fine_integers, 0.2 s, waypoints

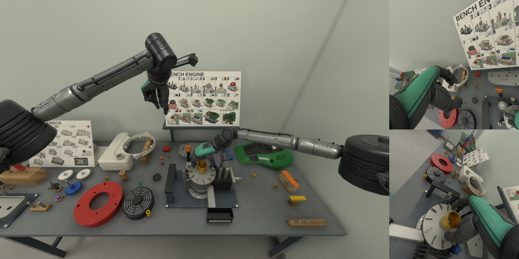R 490 -37 197, -1 -1 -100, 21 98 -1, 59, tips 15 10 124, 24 84 126, 6 84 126, -10 40 66, -21 39 60. L 545 124 471, 1 0 -100, -83 -56 -1, 41, tips 15 -19 124, 24 -75 125, 6 -75 125, -10 -40 66, -22 -39 59. Base. Head 0 35. Camera 95 0 700, 80 0 -59, 0 -100 0
49019,-3684,19683,-3284,-31154,162,5853,1461,1021,12447,2428,8378,12570,613,8370,12554,-995,3999,6619,-2113,3940,5969,54497,12379,47086,-27679,14741,-215,4076,1529,-1916,12449,2356,-7492,12527,636,-7492,12497,-976,-3991,6605,-2151,-3940,5922,0,0,0,11,6195

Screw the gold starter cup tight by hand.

49047,-3693,19746,3267,-31177,187,5898,1463,1031,12449,2426,8395,12571,586,8398,12531,-990,3982,6535,-2077,3945,5902,54512,12383,47147,-27680,14745,-222,4097,1536,-1923,12451,2358,-7473,12524,639,-7475,12492,-980,-3991,6614,-2110,-3921,5925,-2,-8,-3,25,6188
